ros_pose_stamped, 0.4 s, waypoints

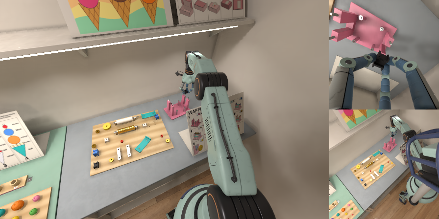R 645 -270 184, 1 -2 -100, 5 -100 2, 17, tips 0 -25 147, 9 8 147, -8 9 147. Base. Camera 42 177 754, 63 -28 -72, -40 -91 0
pose: {position: {x: 0.6451, y: -0.2698, z: 0.1844}, orientation: {x: 1.000, y: 0.025, z: 0.005, w: 0.011}}
gripper: {position: 0.0167}
thumb: {thumb_x: 0.0000, thumb_y: -0.0254, thumb_z: 0.1472}
index: {index_x: 0.0087, index_y: 0.0083, index_z: 0.1474}
middle: {middle_x: -0.0079, middle_y: 0.0086, middle_z: 0.1472}
base: {forward: 0.0000, left: 0.0000, turn_left: 0.000}

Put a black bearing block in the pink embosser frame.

pose: {position: {x: 0.6511, y: -0.2805, z: 0.1614}, orientation: {x: 0.999, y: 0.038, z: 0.009, w: 0.012}}
gripper: {position: 0.0011}
thumb: {thumb_x: 0.0000, thumb_y: -0.0132, thumb_z: 0.1423}
index: {index_x: 0.0077, index_y: 0.0011, index_z: 0.1455}
middle: {middle_x: -0.0067, middle_y: 0.0020, middle_z: 0.1455}
